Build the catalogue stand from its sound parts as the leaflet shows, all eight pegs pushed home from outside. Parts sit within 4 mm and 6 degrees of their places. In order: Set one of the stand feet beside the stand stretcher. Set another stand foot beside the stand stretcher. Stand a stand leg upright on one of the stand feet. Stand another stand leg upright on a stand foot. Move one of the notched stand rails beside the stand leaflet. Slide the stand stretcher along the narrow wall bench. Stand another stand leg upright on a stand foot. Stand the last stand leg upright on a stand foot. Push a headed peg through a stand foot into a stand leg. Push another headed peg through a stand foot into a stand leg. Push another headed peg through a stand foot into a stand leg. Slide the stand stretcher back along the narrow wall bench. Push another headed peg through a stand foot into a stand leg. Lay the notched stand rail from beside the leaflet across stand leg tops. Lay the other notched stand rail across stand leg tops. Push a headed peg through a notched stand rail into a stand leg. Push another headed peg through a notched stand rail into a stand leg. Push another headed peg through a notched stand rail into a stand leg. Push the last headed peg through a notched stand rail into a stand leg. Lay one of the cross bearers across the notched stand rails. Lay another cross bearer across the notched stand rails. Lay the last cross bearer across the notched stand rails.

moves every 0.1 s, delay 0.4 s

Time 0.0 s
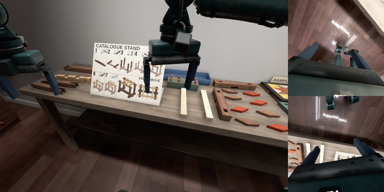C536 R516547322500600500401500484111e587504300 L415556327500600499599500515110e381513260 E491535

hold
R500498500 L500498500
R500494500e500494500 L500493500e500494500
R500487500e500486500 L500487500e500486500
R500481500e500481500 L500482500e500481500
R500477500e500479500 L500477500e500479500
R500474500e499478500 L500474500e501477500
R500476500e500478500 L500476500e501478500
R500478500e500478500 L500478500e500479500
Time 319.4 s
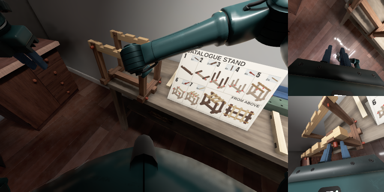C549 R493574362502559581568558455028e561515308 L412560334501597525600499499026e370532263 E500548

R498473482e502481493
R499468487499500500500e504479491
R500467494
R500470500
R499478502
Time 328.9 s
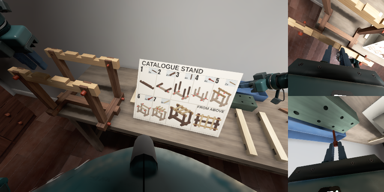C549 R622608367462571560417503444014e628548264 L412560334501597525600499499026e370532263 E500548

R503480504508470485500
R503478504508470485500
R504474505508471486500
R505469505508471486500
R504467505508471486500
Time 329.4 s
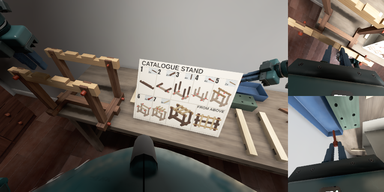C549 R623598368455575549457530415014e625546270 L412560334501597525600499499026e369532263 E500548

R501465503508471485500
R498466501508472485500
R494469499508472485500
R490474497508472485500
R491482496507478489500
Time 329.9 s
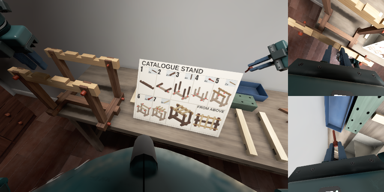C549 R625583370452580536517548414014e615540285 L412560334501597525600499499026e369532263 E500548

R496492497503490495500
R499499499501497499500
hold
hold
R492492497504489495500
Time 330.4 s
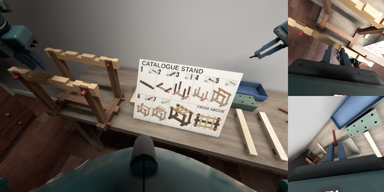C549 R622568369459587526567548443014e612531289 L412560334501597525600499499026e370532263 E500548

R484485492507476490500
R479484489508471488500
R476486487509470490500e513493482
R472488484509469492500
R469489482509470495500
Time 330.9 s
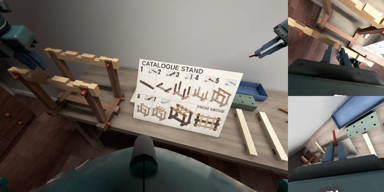C549 R621567369459588525570548447014e613530287 L412560334501597525600499499026e369532263 E500548

R468491481510469499500
R469494481510468502500
R473497483510467504500
R477498486511467505500
R482499489512468506500
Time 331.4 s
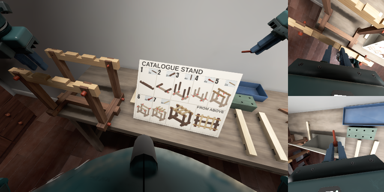C549 R609560362465591521593536502014e620529277 L412561334501597525600499499026e369532263 E500548

R485500491513468506500
R488501493514469506500
R490501494515469506500
R491500495516469507500
R492500495517470507500
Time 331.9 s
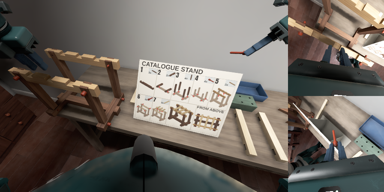C549 R593557352448585512568531567014e623532273 L412561334501597525600499499026e369532262 E500548

R493501496518471508500
R494501496519471508500
R494501497520472508500e496503507
R494500497521472509500
R495500497522472510500
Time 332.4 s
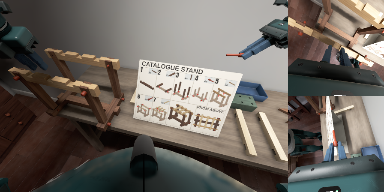C549 R588557349434575501515511598014e622536275 L412561334501597525600499499026e369532262 E500548

R496501498522474510500
R496501498520476509500
R496501498518479508500
R497500498513484506500
R499500499508490504500
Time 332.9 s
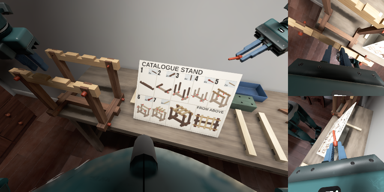C549 R585558347424565490464472589014e620539279 L412562334501597526600499499026e369532262 E500548

hold
hold
R500500500500500500500
hold
hold
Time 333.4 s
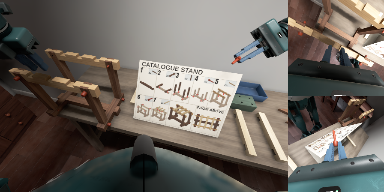C549 R583558346420558481445443561014e617542283 L412562334501597525600499499026e369532262 E500548

B500502501
B502505503
B505508506
B507511509
B509514511
B511518512
B512521514
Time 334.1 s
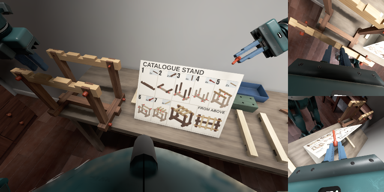C549 R583558346420557481444442560014e616542284 L412561334501597526600499499026e369532263 E500548

B514523516
B515525519
B517528520
B518531522
B519533523
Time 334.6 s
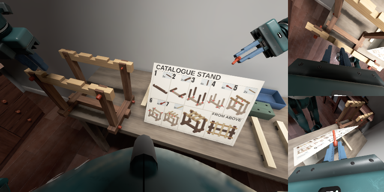C549 R583558346420557481444443560014e618542282 L412561334501597525600499499026e371532262 E500548

B520535525
B521536526
B522537527
B523538527
B523539527
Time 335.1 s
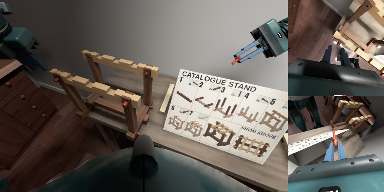C549 R583558346420557481444443560014e619542281 L412561334501597525600499499026e372532262 E500548

B523539528
B523540529
B523539528
B522539528
B522539528
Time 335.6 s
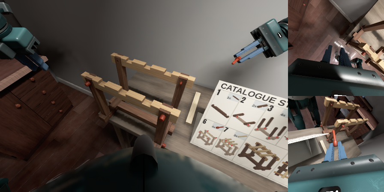C549 R583558346420557481444443560014e619542281 L412561334501597525600499499026e372532262 E500548

B522538527
B521536525
B521535525
B520533524
B518531522
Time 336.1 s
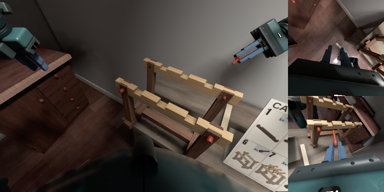C549 R583558346420557481444443560014e619542281 L412561334501597525600499499026e372532262 E500548

B517529520
B516526519
B514523518
B512521516
B511519513
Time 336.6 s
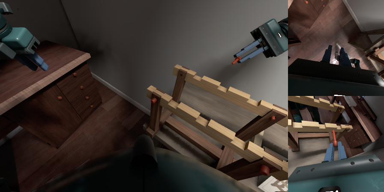C549 R583558346420557481444443560014e619542281 L412562334501597525600499499026e371532262 E500548

R500500499 B510516511
B508512508
B505509506
B503505504
hold
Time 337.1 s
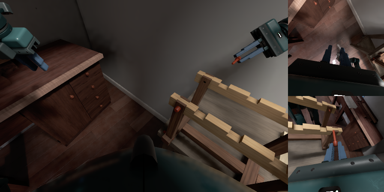C549 R583558346420557481444443560014e617542284 L412561334501597525600499499026e369532262 E500548

hold
hold
hold
hold
hold
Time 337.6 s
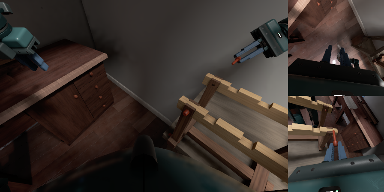C549 R583558346420558481444443560014e617542283 L412562334501597525600499499026e370532262 E500548

hold
R498499502500501501500
R495499504500502501500
R495501505499502500500
R496504505496500499500
R499512504494498498500
R500521503495497497500
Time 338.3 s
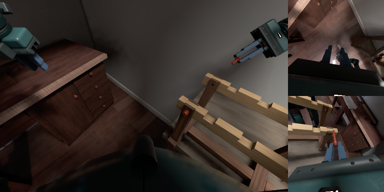C549 R583558346420557482445442560014e617542283 L412561334501597525600499499026e369532262 E500548

R498528499499497498500
R495531496503498500500
R494528495505500501500
R494520495505501502500
R495510496504501501500
